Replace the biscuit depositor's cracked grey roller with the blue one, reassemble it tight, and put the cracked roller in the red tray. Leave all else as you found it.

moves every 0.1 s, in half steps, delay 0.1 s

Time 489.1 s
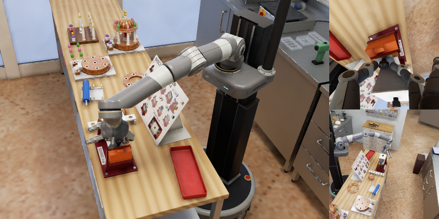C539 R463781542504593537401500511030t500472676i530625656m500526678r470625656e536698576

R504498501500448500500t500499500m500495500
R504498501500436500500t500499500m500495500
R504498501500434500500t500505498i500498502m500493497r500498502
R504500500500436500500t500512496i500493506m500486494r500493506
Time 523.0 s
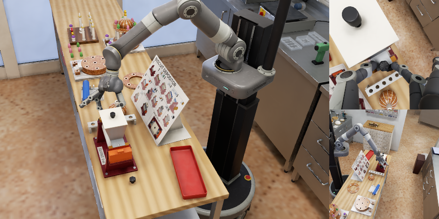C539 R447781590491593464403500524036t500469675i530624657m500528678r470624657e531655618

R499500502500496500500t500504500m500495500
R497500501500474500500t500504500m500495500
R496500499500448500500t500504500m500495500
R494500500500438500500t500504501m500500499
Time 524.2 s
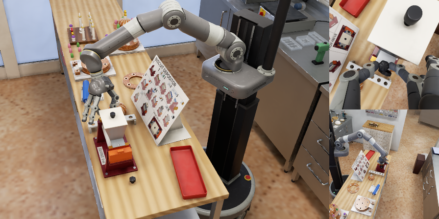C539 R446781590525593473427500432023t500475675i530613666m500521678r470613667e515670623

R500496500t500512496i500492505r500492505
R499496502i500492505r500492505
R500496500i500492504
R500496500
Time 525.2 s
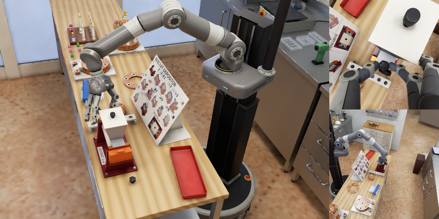C539 R446780590525593473427500432023t500475675i530594676m500521678r470599675e516670623

R495474513
R488490530500502500500
R476520551499504497500
R468546565499506497500
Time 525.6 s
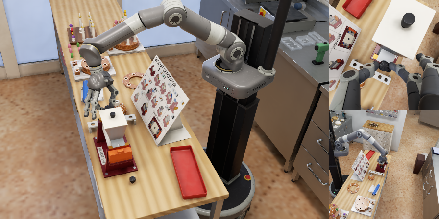C539 R445775593524593473426499433023t500475675i530594676m500521678r470599675e516668625

R466558572500506500500
R468558571499506502500
R468558571499506502500
R466558572500506500500
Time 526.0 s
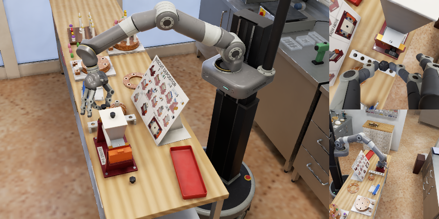C539 R438787608524593471423500436023t500475675i530594676m500521678r470599675e509677632

R466558572500508500500
R468558571502508501500
R468558571501506503500
R466558571499506502500
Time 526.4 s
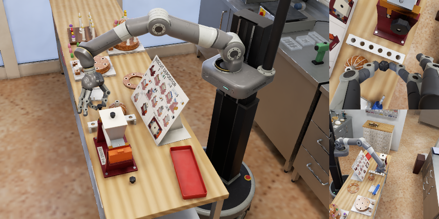C539 R430800624523593470420501440023t500475675i530594676m500521678r470599675e501690641

R467556569499506502500
R469554563499506502500
R482552540
R493548519
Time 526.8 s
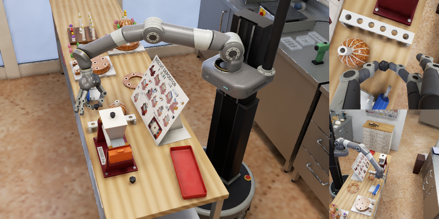C539 R423812639521593469418500443023t500475675i530594676m500521678r470599675e496706650

R497534503
R498524499502502501500
R500514500
R500510500
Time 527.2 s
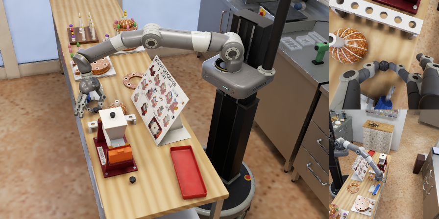C539 R422820642521593468417500444023t500475675i530594676m500521678r470599675e495714652

hold
hold
hold
Rt500509497m500485495
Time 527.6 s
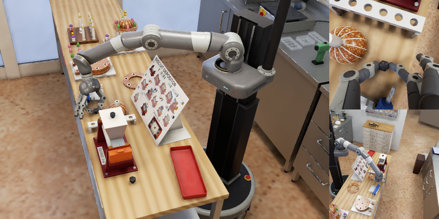C539 R421822642521593469417500444023t500475675i530594676m500521678r470599675e495715652

R501498498t500503499m500495499
Rt500499500m500501500
R500498500t500498500m500502500
R502496501t500497500m500503500
R502492501t500496500m500503500
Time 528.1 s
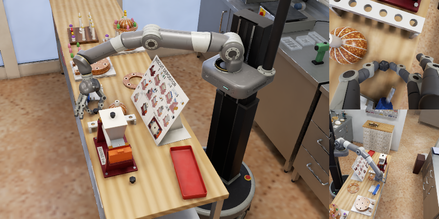C539 R421822642521593469417500444027t500473675i530594676m500523678r470599675e495714652

R500482500t500487500i500514493m500513499r500512492
R500470500t500480501i500517491m500520500r500518488
R501452496t500474500i500521488m500526500r500519487e505464487
R504438491502500501500t500472500i500514491m500527500r500514489
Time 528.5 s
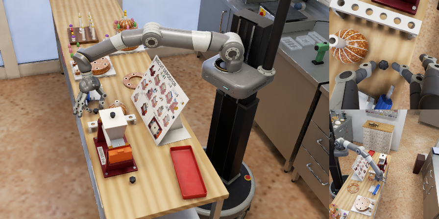C539 R422819642521593469417500445042t500466676i530601673m500531678r470605672e496711652

R511424476504502501500t500471500i500512491m500528500r500509493
R516414463506504502500t500478500i500509493m500522500
R519410456507504503500r500503498
R520410454507504503500
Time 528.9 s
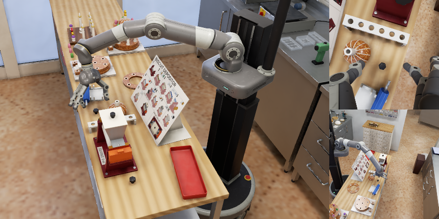C539 R423802637518594471416500446113t500431677i530622660m500568679r470624658e499694646

R520410454507506503500
R521410457508506501500r500501499
R522410455508504501500
R521412452507504503500r500502498
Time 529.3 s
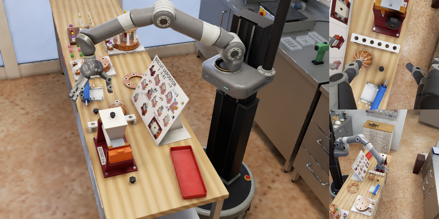C539 R427784628514596475414500449123t500426676i530625657m500573679r470623658e509676637

R522422449507504503500
R525436441508506501500
R529456430510506502500
R534472419509506504500
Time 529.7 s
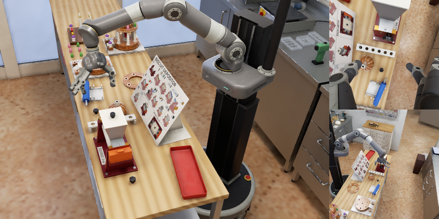C539 R433764616510598480411500454124t500425676i530625657m500573679r470623659e519663630

R539486410509508504500e544476442
R542496409511508504500
R541500404511506504500
R541500404511508504500
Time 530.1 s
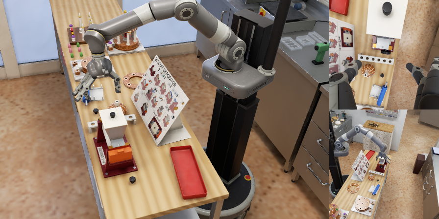C539 R441760596506599488409501459124t500425676i530625657m500573679r470623659e529657618

R541500406511508504500
R541500406510506506500
R538504414510506506500
R532510429509506504500
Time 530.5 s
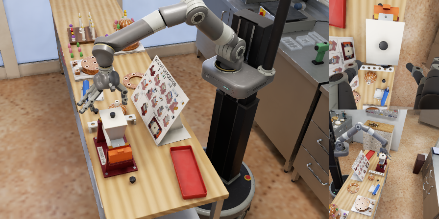C539 R450761575502600496406500465124t500425676i530625657m500573679r470623659e538657606

R516524459
R505538487
R499540502
R499536504
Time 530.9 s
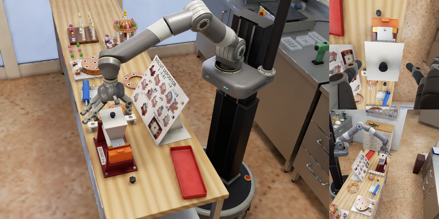C539 R455766565500600500405500468124t500425676i530625657m500573679r470623659e540660599

R500534500499500502500
R500534500
R502534501
R502532501
